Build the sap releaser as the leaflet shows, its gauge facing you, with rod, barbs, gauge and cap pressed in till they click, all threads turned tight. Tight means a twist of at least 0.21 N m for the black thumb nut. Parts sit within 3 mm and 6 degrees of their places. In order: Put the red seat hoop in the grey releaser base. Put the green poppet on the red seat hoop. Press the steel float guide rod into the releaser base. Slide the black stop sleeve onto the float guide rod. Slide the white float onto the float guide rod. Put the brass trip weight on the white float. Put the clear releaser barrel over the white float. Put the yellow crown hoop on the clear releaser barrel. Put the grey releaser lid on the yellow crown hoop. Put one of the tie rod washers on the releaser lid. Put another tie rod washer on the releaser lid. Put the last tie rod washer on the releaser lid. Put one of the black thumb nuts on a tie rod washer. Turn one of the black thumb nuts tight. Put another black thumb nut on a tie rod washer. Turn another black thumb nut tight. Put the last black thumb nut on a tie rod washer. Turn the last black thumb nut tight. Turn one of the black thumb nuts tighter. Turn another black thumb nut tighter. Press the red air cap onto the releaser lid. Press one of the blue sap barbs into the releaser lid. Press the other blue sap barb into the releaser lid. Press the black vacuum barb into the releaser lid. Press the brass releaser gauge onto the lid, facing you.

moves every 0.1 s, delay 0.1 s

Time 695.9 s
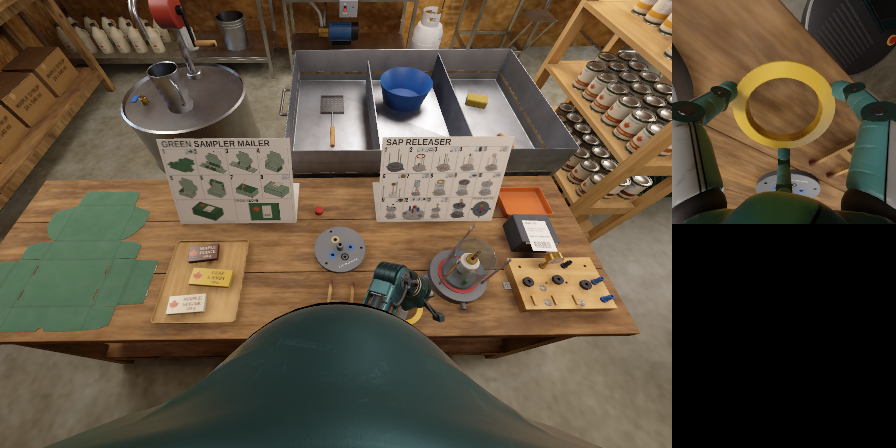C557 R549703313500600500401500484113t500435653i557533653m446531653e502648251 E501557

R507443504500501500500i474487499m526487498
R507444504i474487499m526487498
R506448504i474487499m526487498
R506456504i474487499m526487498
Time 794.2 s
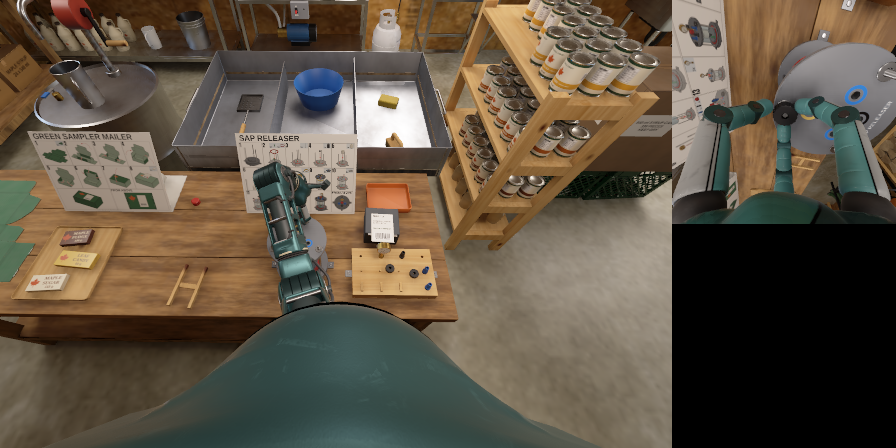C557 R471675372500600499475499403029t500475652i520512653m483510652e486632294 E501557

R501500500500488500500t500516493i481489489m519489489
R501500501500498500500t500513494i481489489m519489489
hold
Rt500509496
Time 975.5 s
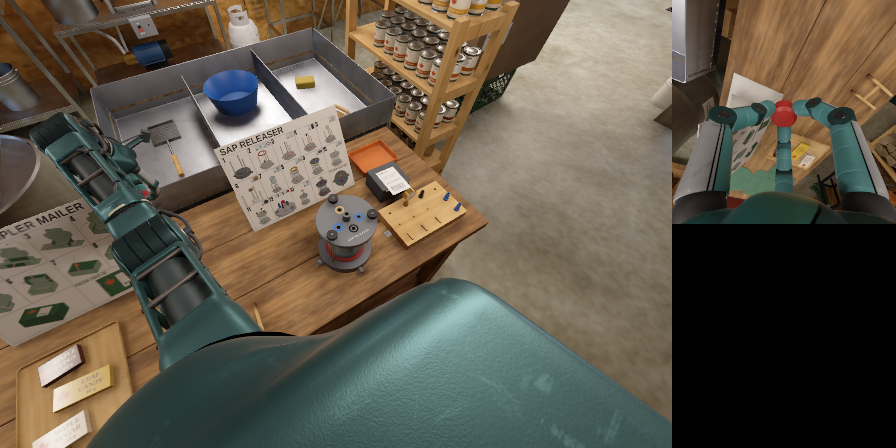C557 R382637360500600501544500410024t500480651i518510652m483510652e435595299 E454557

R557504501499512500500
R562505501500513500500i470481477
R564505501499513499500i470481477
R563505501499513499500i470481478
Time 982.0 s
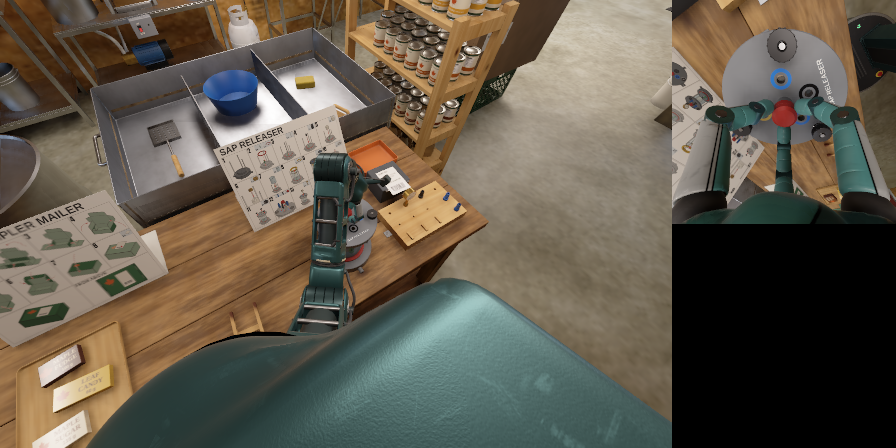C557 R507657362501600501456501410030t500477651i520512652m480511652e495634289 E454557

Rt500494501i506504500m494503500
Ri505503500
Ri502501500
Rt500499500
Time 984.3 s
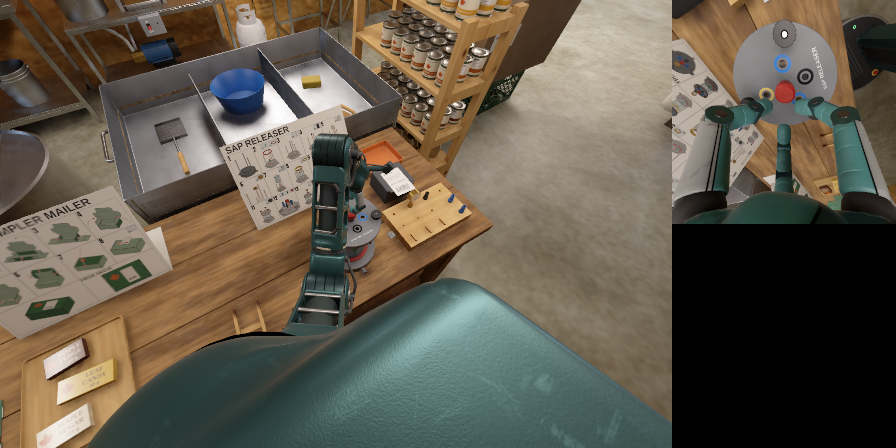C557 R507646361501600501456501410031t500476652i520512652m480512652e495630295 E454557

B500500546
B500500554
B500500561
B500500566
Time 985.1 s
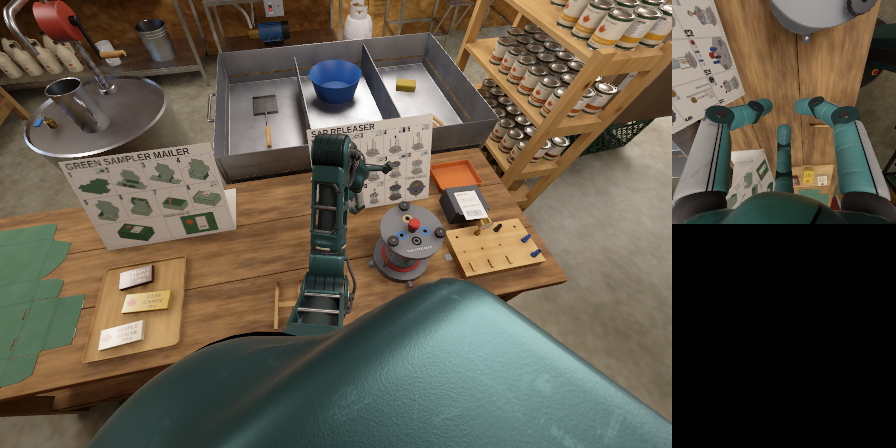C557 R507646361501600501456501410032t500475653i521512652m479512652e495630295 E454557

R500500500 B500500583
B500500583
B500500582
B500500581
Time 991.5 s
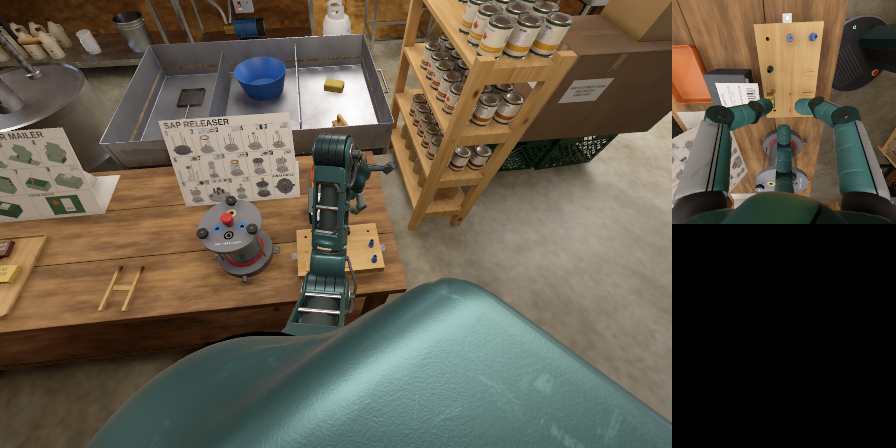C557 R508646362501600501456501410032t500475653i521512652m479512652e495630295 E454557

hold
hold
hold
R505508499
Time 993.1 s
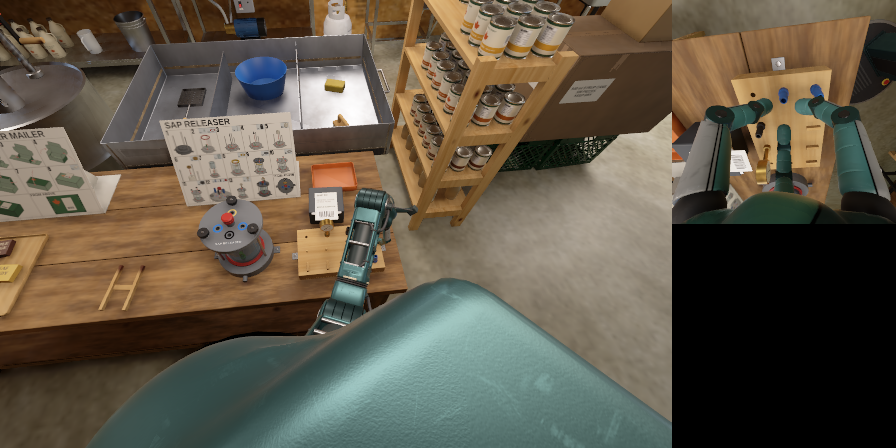C557 R529683360500600500450500413032t500475653i521512652m479512652e502638282 E454557

R500502500
hold
hold
R499506500
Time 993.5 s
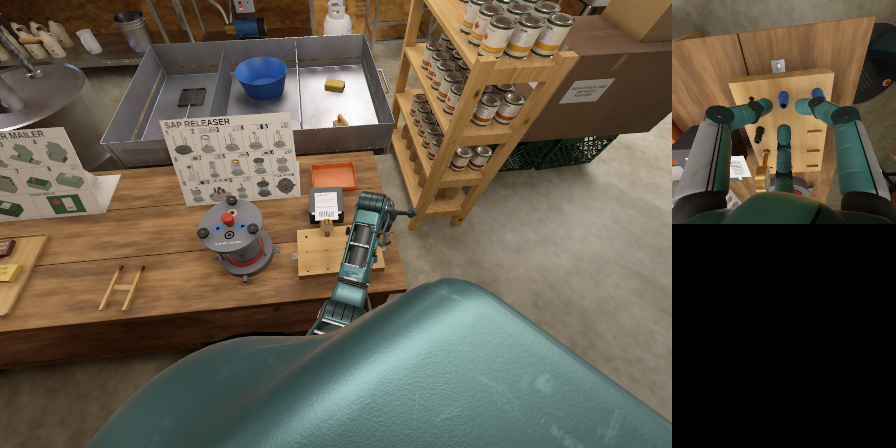C557 R529685360500600500450500413032t500475653i521512652m479512652e502638282 E454557

R499513501500501500500
R499517501
R500516500
R500514500
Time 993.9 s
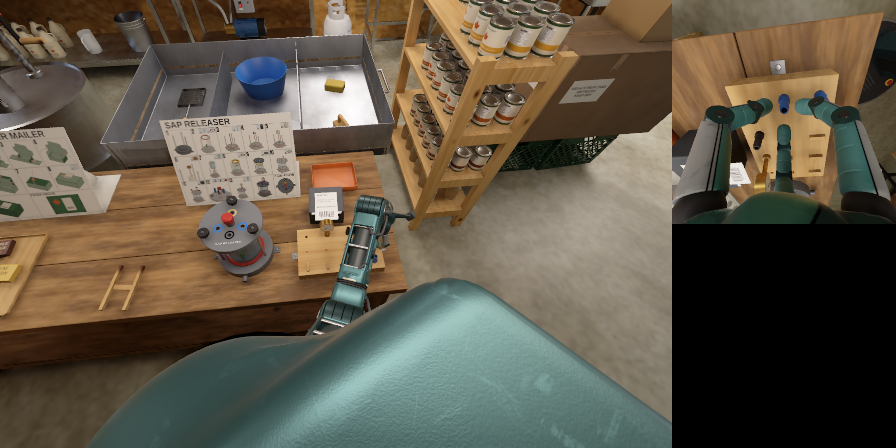C557 R529690360500600500450500414032t500475653i521512652m479512652e502638282 E454557

R500510500
R500505500
hold
hold
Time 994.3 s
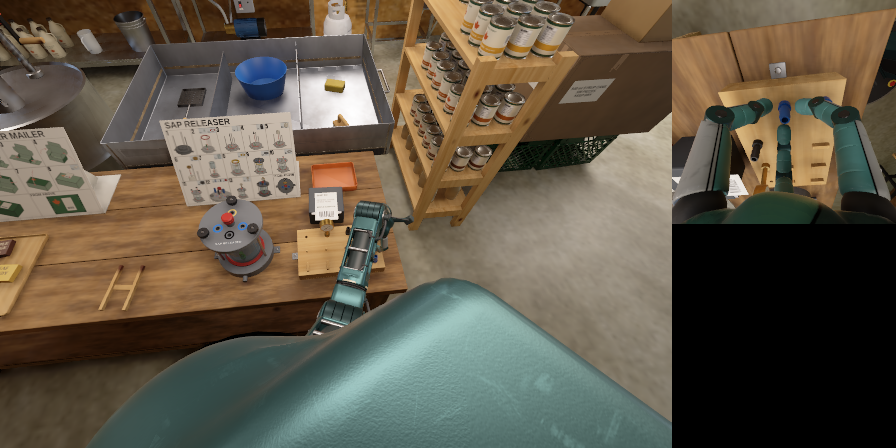C557 R529694360500600500450500414032t500475653i521512652m479512652e502638281 E454557

Rt500503500i498499500m501499501
Rt500506500i496498500m503498501
Rm504498500
Rt500506500i496498500m505497500
Rt500505500i496498500m505497500
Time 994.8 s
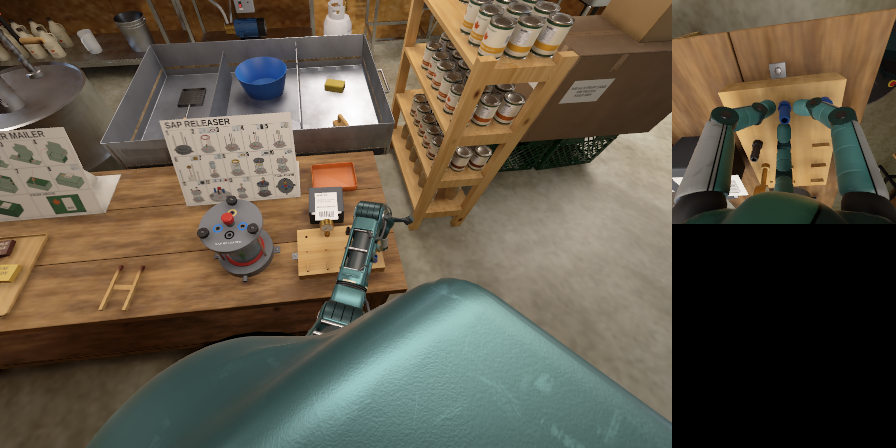C557 R529694360500600500450500414024t500481653i518510652m482511653e502638281 E454557

Rt500505500i496498500m505497500
Rt500505500i496498500m505497500
Rt500505500i496498500m505497500
Rt500506500i496497500m505497500
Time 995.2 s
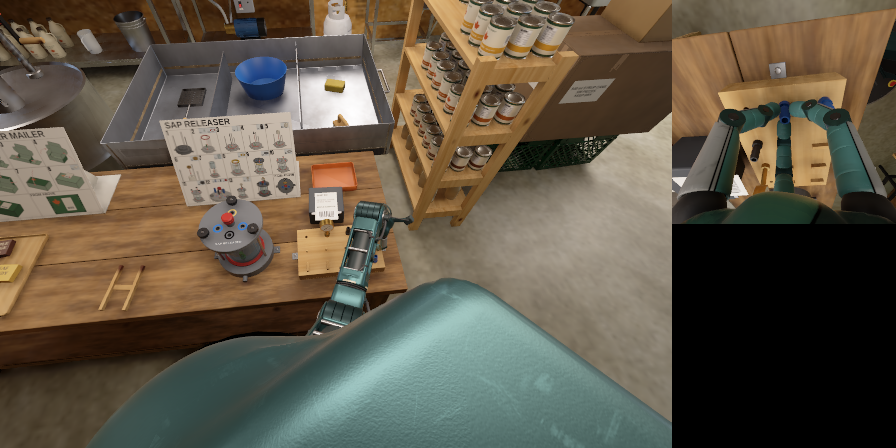C557 R529694360500600500450500414013t500487653i514508652m487507653e502638281 E454557

Rt500506497i493496496m508495495
Rt500517489i478487485m523487484
Rt500527480i467481471m534481470
Rt500529478i465480468m536479466
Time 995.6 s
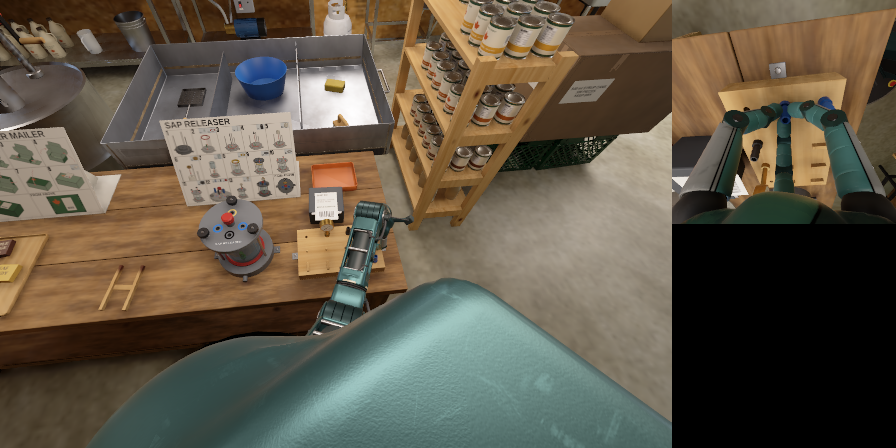C557 R529694360500600500450500414008t500489653i512507652m489506653e502638281 E454557

Rt500528480
Ri466480470
hold
Rt500527481
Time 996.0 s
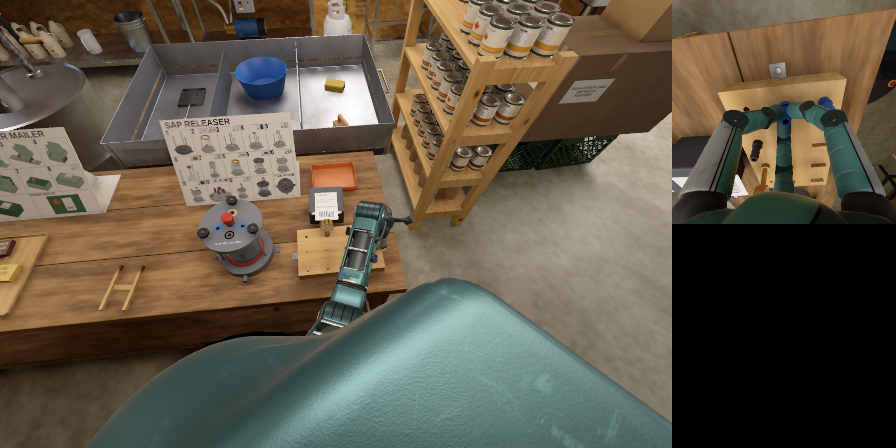C557 R529694360500600500450500414006t500491651i511506651m490506652e502638281 E454557

R500498500
R500490500
R498481500
R493477499500498500500
R485477499500496500500
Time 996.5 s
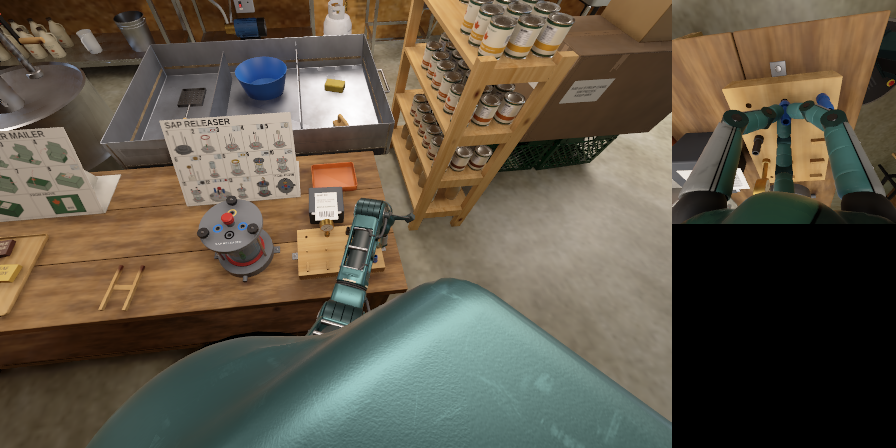C557 R529690360500600500450500414006t500491651i511506651m490506652e502638281 E454557

R472476499500494500500
R462474499499492500500
R454472498499490500500
R450469498499489500500
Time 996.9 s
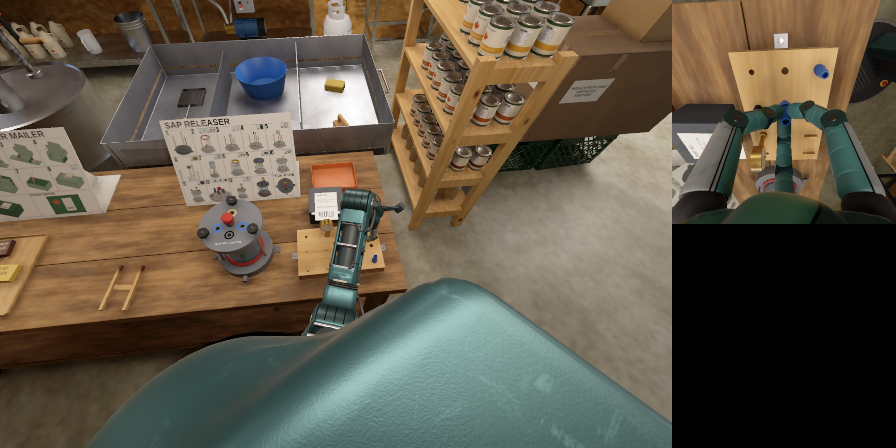C557 R518680359500600500457500410006t500491651i511506651m490506652e498639281 E454557

R449468498499489500500
R449467498499488500500
R448467498498488500500
R448468499498489500500
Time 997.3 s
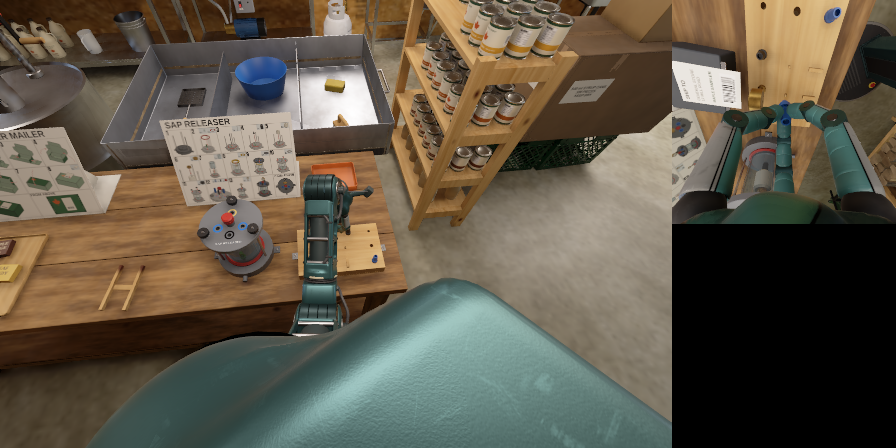C557 R496666358501600500473500404006t500491651i511506651m490506652e491638283 E454557

R448468499499489501500
R448468498499488501500
R448467498499488501500
R450469498498489500500
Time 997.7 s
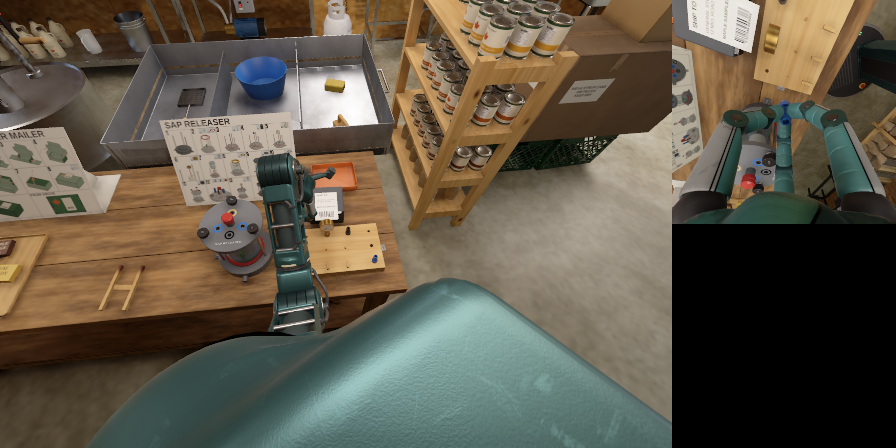C557 R474652358502600498490499400006t500491651i511506651m490506652e481634289 E454557

R452474498498489500500
R453480498499490501500
R453490498499490501500i465481469m536480466
R454500499499490500500
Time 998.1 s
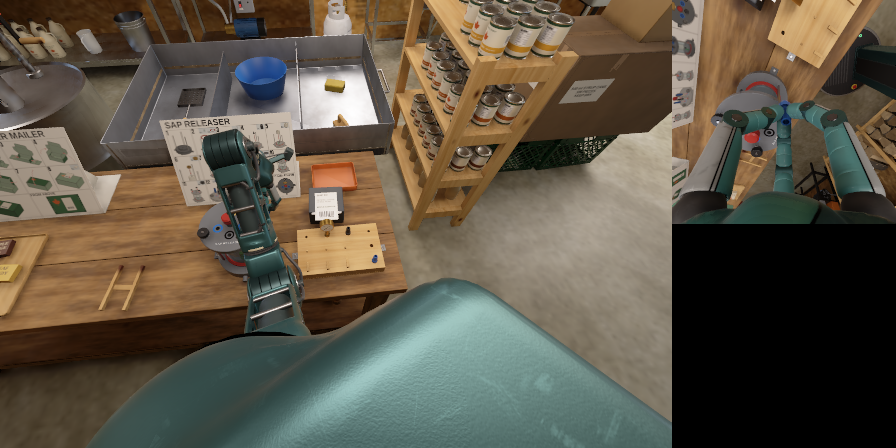C557 R453641357502600497507497400006t500491651i511506651m490506652e470627295 E454557

R462509499499491500500i465481469m536480466
R473514499500494501500i465481469m536480466
R486521499500497501500t500526482i465481469m536480466
R495526500i465481469m536480466
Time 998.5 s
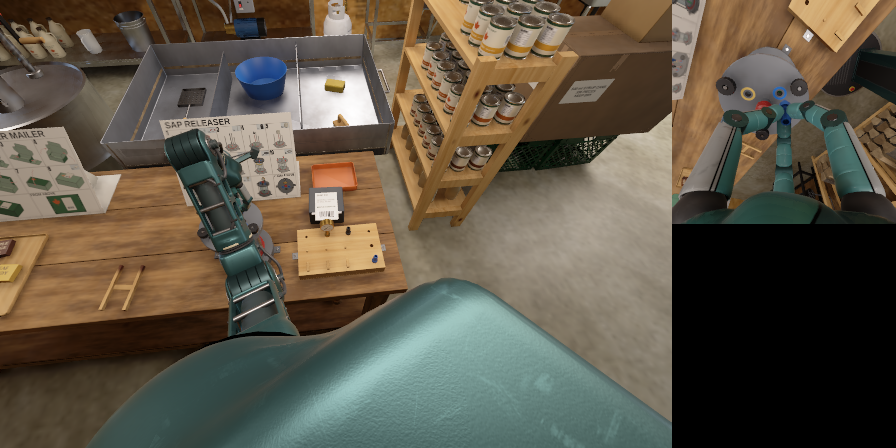C557 R436643356503600496519495402006t500491651i511506651m490506652e463624295 E454557

R500524500i465481469m536480466
R501517500i465482469m536480466
R500509500i465482469m536480466
Ri465482469m536480466
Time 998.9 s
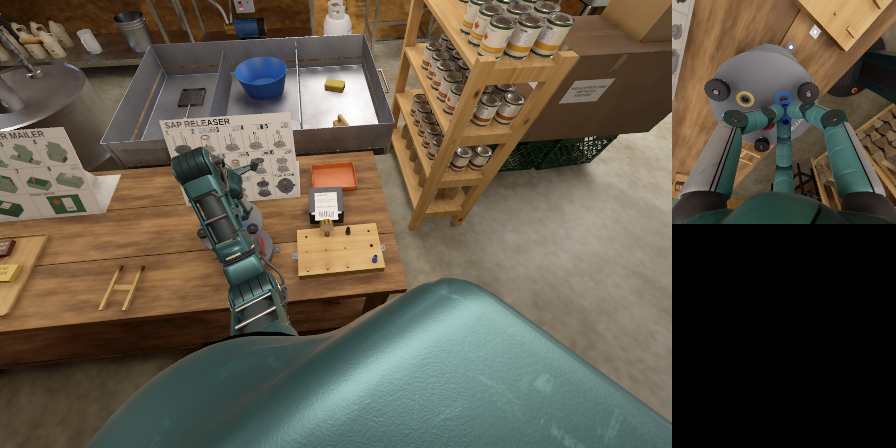C557 R435653356502600495520495402006t500491651i511506651m490506652e464628291 E454557

Ri465482470m537480466
Ri465482470m537480466
Ri465482469m537480466
R501501500500499501500i465482469m537480466
R502502500499499502500i465482469m537480466
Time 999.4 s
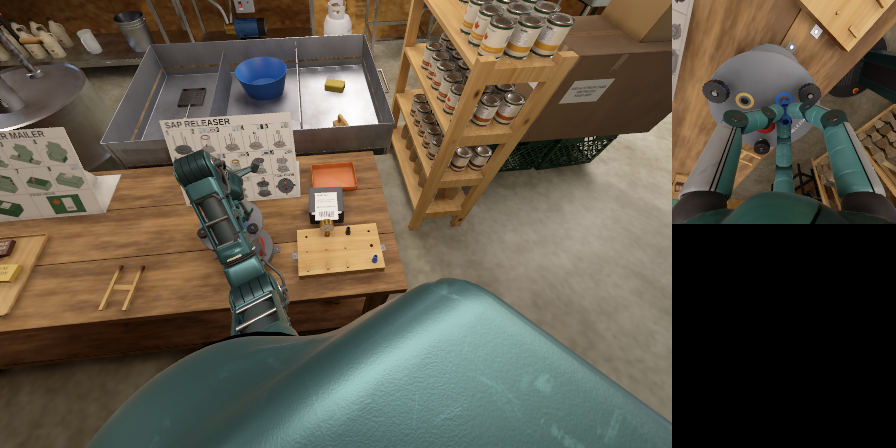C557 R435654356502600496520495402006t500491651i511506651m490506652e464628291 E454557

R501502500499500502500i465482470m537480466
Ri465482470m537480466
R500502500i465482469m537481466
R500504500i465482469m537481465
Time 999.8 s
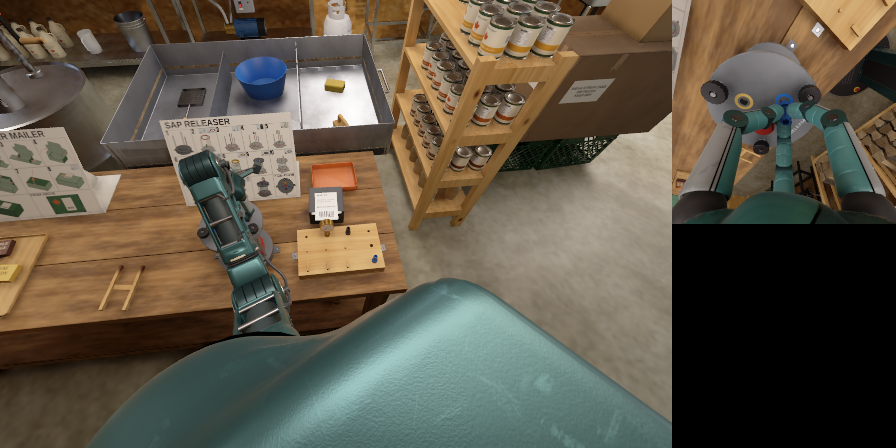C557 R435654356500600495521495402006t500491651i511506651m490506652e465628291 E454557

R500505500i465482469m537481465
R500505500i465482469m537481465
Ri465482469m537481466
Ri465482470m537481466
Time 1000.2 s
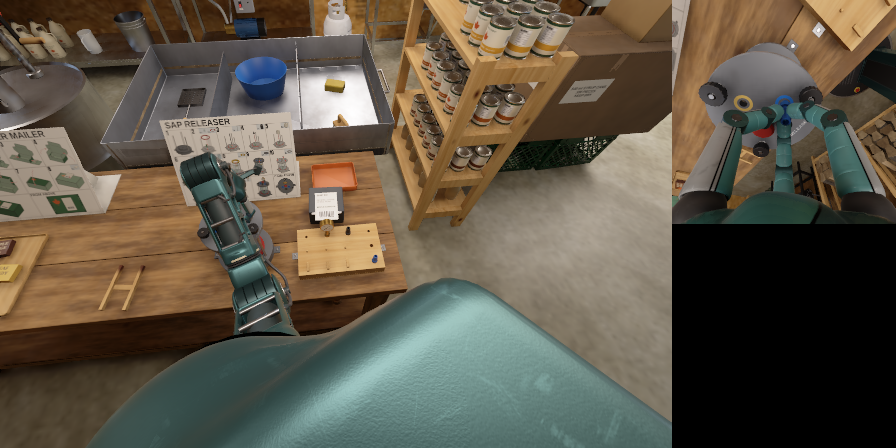C557 R435656356500600495521495402006t500491651i511506651m490506652e466629291 E454557

Ri465482470m537481466
Ri465482470m537481466
Ri465482470m537481466
R501503500i465482470m537481466
R502503500i465482470m537481466
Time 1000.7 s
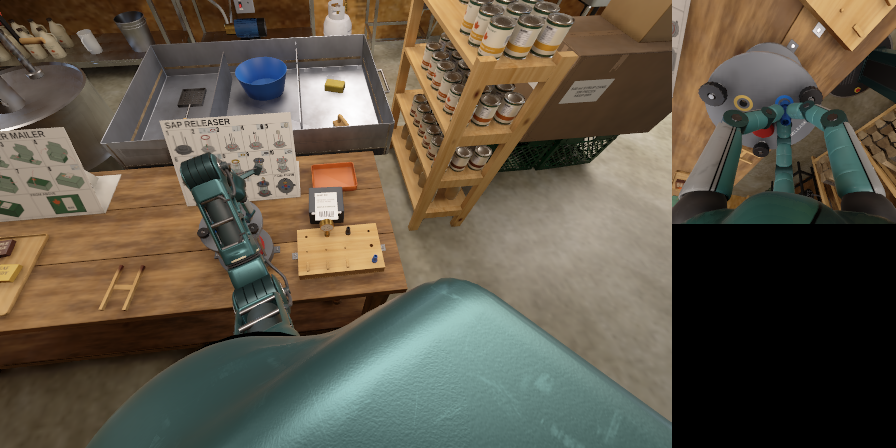C557 R435656357500600495521495402006t500491651i511506651m490506652e466629291 E454557

R502502501i465482470m537481466
R501503501i465482470m537481466
R499503501i465482470m537481466
R498502501i465482470m537481466
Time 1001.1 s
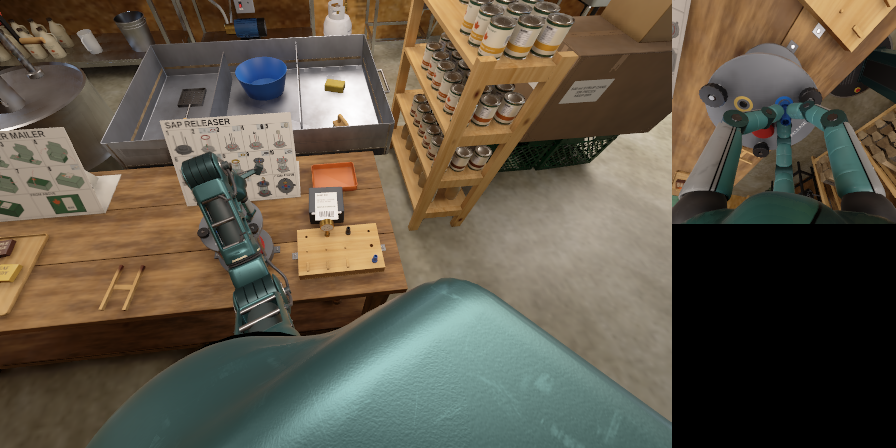C557 R435656357500600495521495402006t500491651i511506651m490506652e466629291 E454557

R498503500i465483470m537481466
R497503499i465483470m537481466
R498502498i465483470m537481466
R499502497i465483470m537481465
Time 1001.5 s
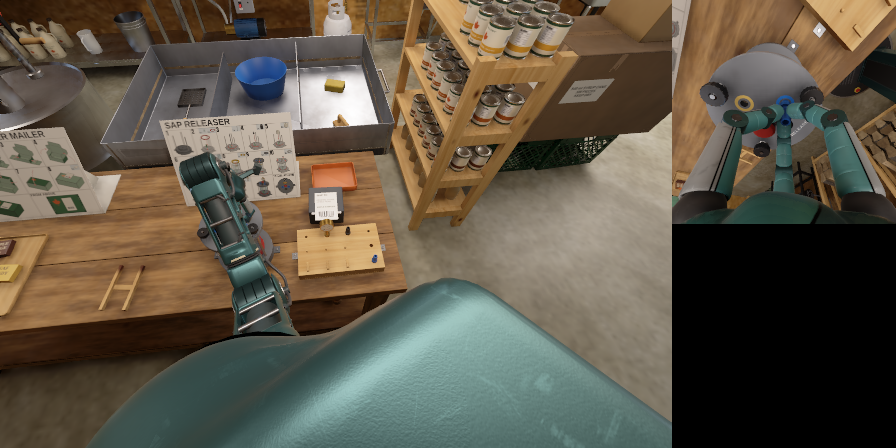C557 R435656357500600495521495402006t500491651i511506651m490506652e465629291 E454557

R500502497i465483470m537481466
R502501499t500522486i469485476m533483472
Ri469485476m533483472
R503500499i469485476m533483471
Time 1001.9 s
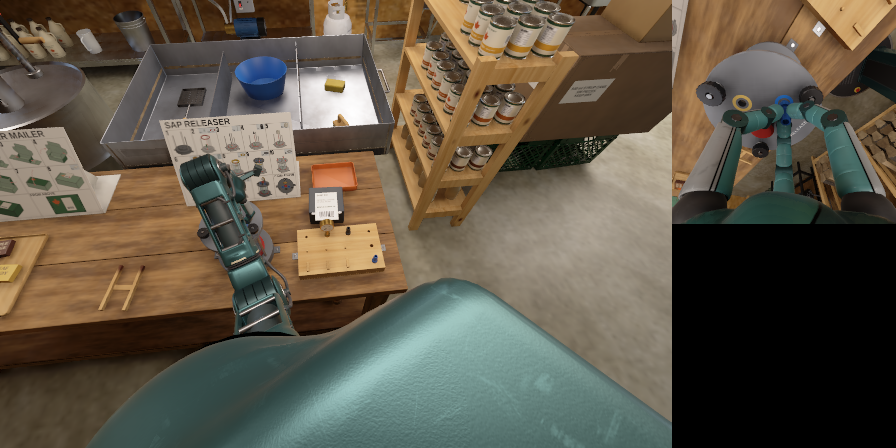C557 R435656356500600495521495402006t500490651i511506651m490506652e466629290 E454557

R503500500t500524485i467484474m535482470
R502500501t500526482i464483469m537481465
R500500501i464483469m537481465
Ri464483469m537481465
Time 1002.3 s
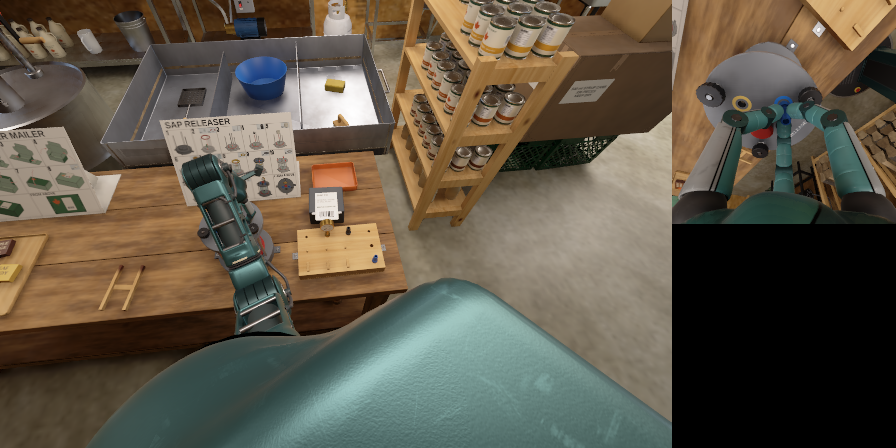C557 R436656356500600495521495402006t500490651i511506651m490506652e466629290 E454557

R500500500i464483469m537481465
Ri464483469m537481465
Ri464483469m537481465
Ri464483469m537481465
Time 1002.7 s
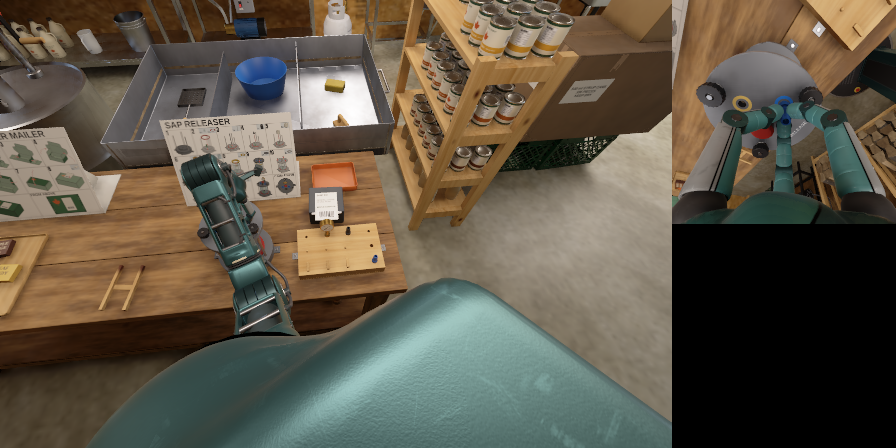C557 R435656356500600495521495402006t500490651i511506651m490506652e466629290 E454557

Ri464483469m537481465
R500502500i464483469m537481465
R500504500i464483469m537481465
R501506500i464483469m537481465
R501506500i464483469m537481465
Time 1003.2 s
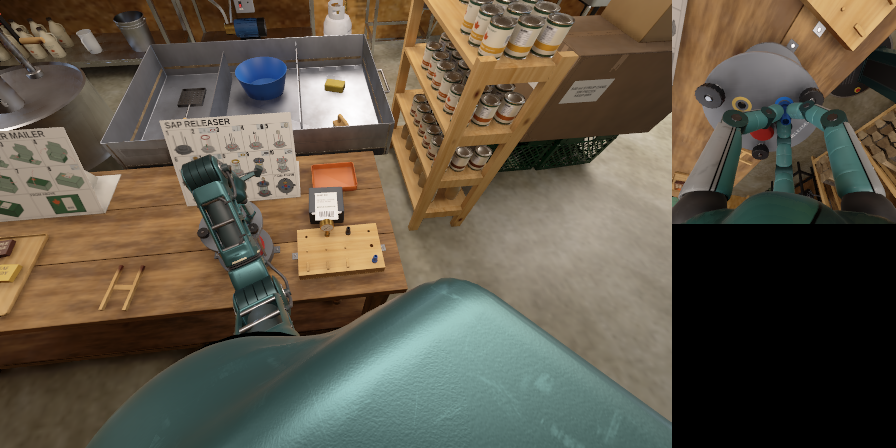C557 R435657356500600495521495402006t500490651i511506651m490506652e466629290 E454557

R501505500i464483469m537481465
R501506500t500526483i464483469m537481465
R501509500i464483469m537481465
R501511500i464483470m537481466
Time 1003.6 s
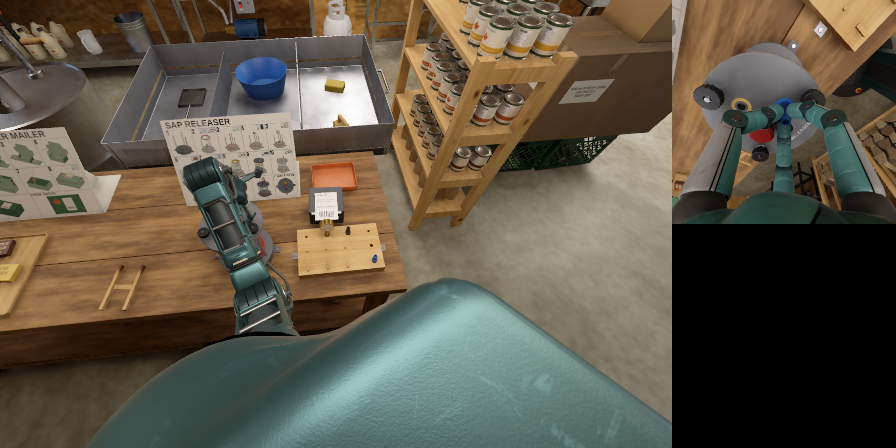C557 R435658357499600496521496402006t500491651i511506651m490506652e466630290 E454557

R502512500i464483470m537481466
R502514500t500528480m535480468
R501514499
hold
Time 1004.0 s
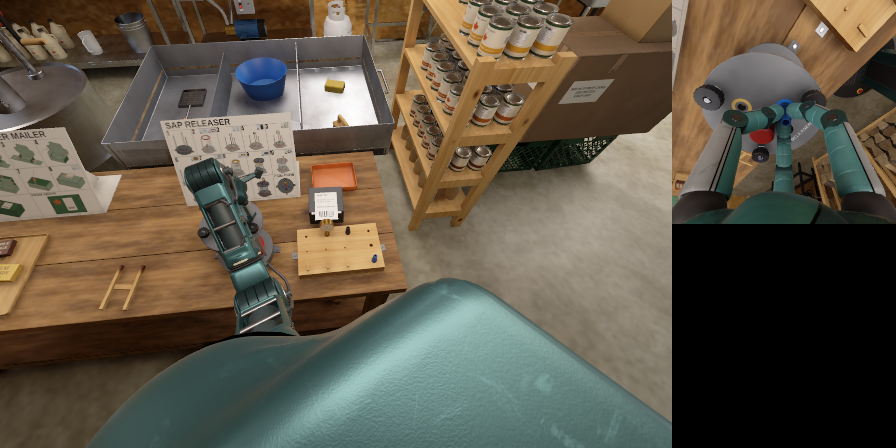C557 R435659357499600496521497402006t500491651i511506651m489506652e466630291 E454557

R502508499
R502503499
R502498500
R502494499
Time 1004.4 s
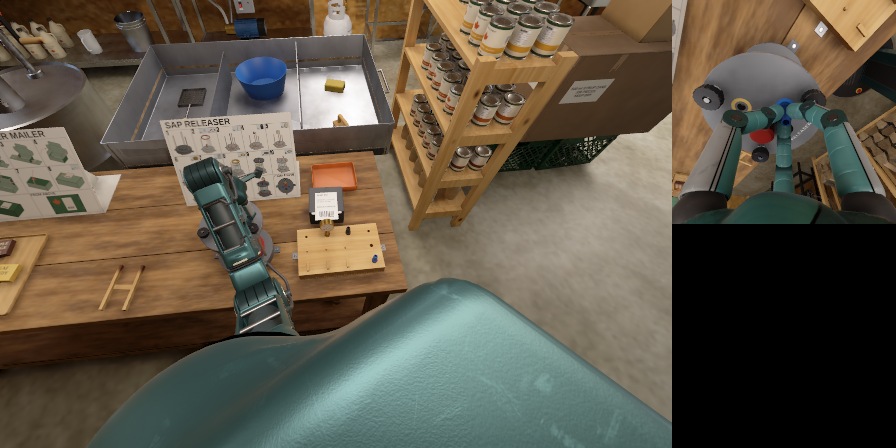C557 R435658356500600495521495402006t500491651i511506651m489506652e466630290 E454557

R502493499
hold
hold
R502497499
R502499500t500522486i473484479m528484478
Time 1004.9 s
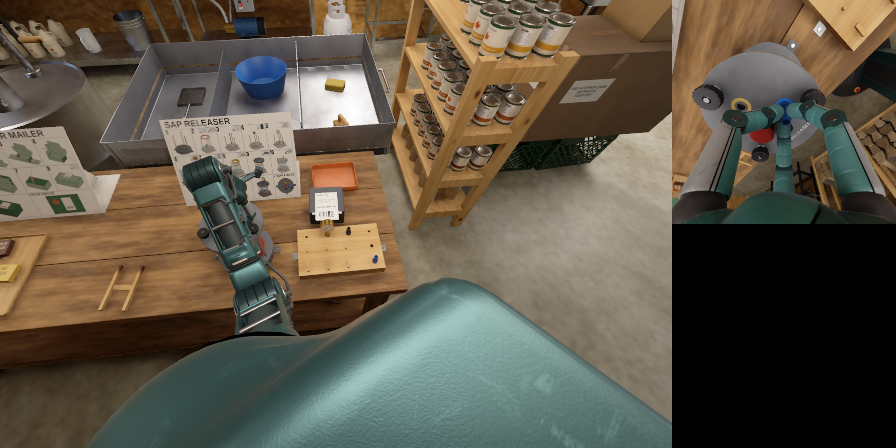C557 R436658355500600494521495402006t500491651i511506651m489506652e467630289 E454557

R502500499t500508496i490494494m511494494
Rt500499500i500500501m500500501
R502500500t500499500i501501500m499500500
Rt500499499m499501499
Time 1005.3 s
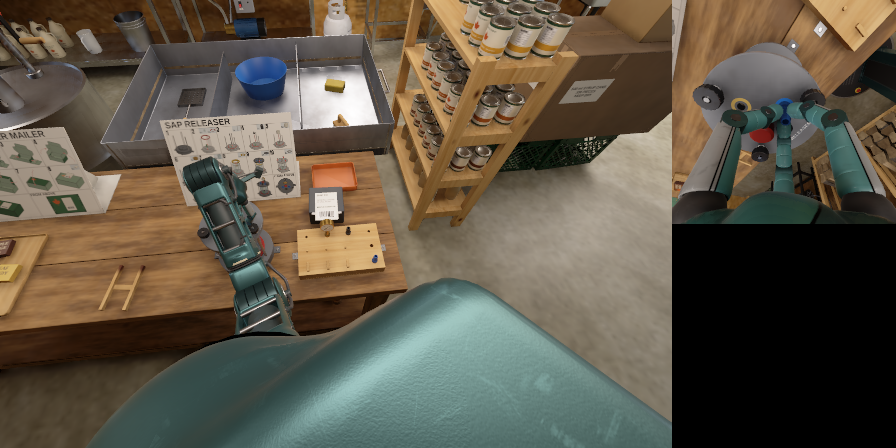C557 R435658356500600495521495402009t500489652i512507652m488507653e466630290 E454557

Rt500499499i502501499m499501499
Rt500494500i505503500m496502499
Rt500491501i506503501m495503500
Rt500493501i504502501m495503500
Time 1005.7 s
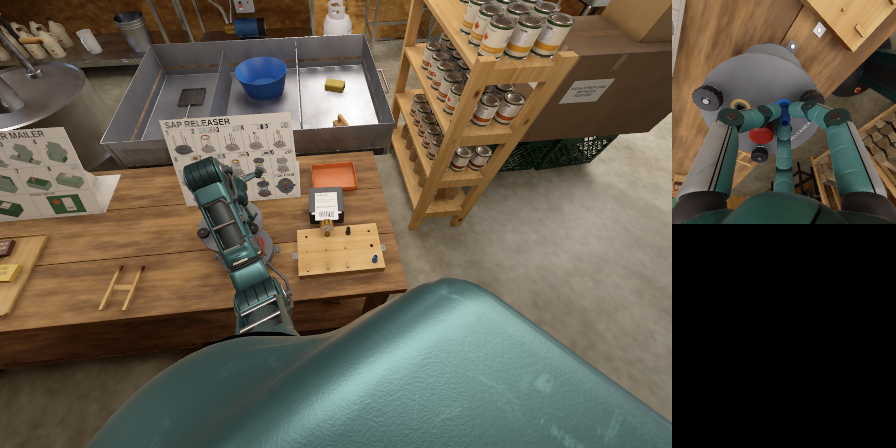C557 R436658356500600495521495402015t500486651i514508651m485509652e466630290 E454557

Ri505503501m498501500
Ri505503502
Ri506503502
hold
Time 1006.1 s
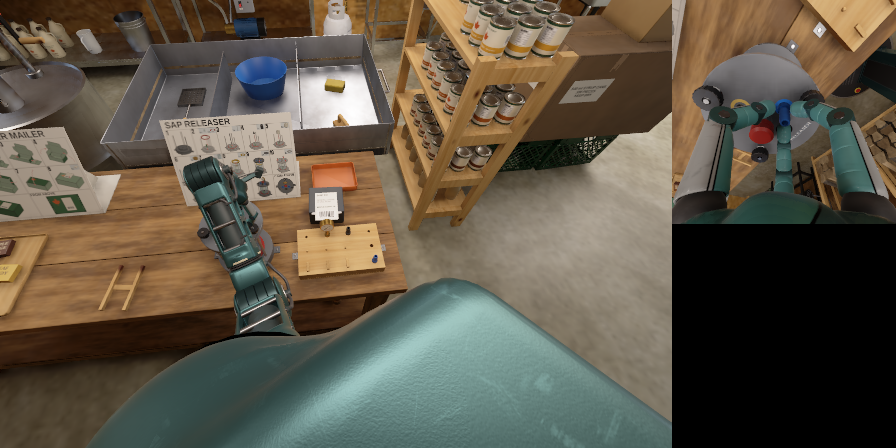C557 R436658356500600495521495402024t500479652i516509651m481511652e466630290 E454557

Ri506503502
Ri506504502
R500499499
R501490499i507504503
R502481499
R504476500500501500500i501500500
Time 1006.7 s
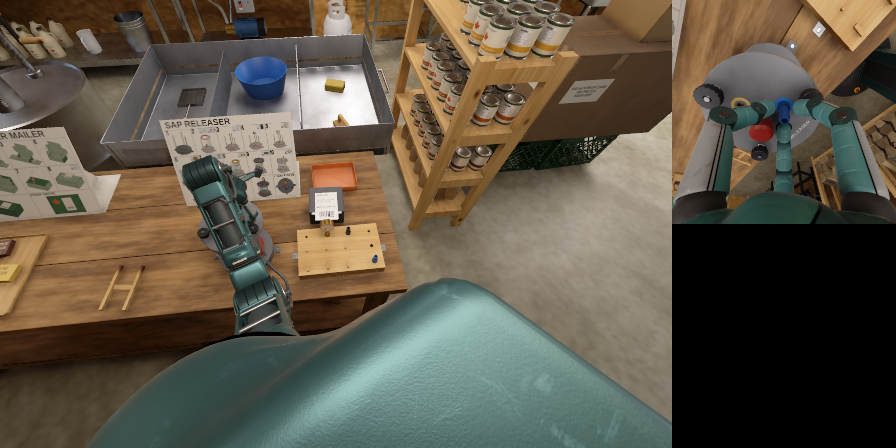C557 R436657356500600495521495402027t500479652i520512653m481511652e466629290 E454557

R509476499500503500500t500497500i499500499m498501500
R521481498501506500500
R535488497501509499500m498501500
R546497495500511499500t500499500
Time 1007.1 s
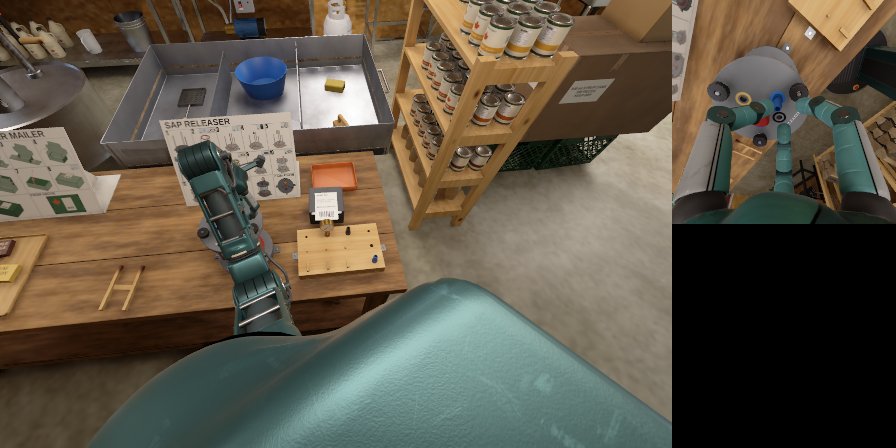C557 R440647355500600496516496401031t500477652i521512653m480511652e467628293 E454557

R551506494500512499500
R553515494500513499500
R553522495500514499500
R553525495501514499500
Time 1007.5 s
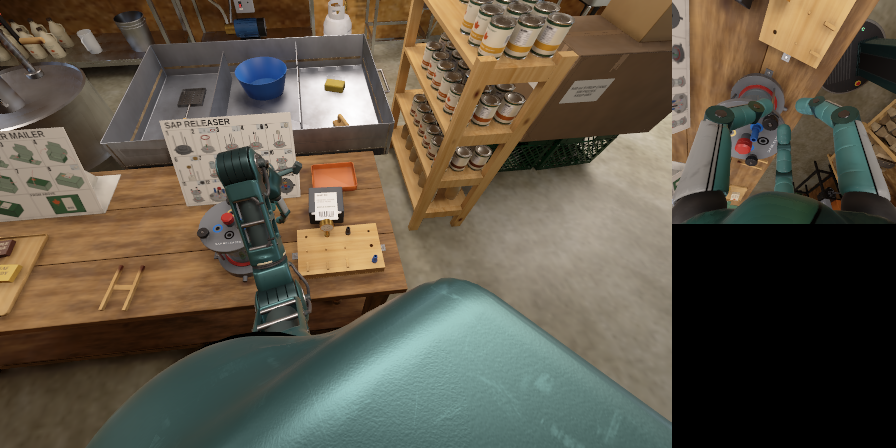C557 R461649353500600497498497400032t500476652i522512653m479512652e476633289 E454557

R553525494501513499500
R553524494501513499500
R554524494501514499500
R554525494501514499500
